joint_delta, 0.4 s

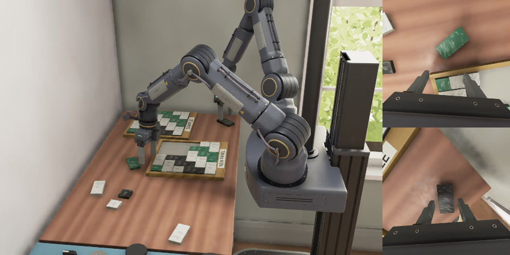R joints 43 21 -5 121 -28 26 18, 275 -446 41, 0 0 -100, -67 -74 0, 52. L joints -28 63 -5 74 -23 52 22, 545 -16 58, 7 5 -100, -29 -95 -7, 77. Torso joints 527. Base. Camera 189 1340 864, 12 -89 -44, -99 -13 -2

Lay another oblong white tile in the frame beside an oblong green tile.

R501500500500500500499500 L663542595328439607026473 B500500500
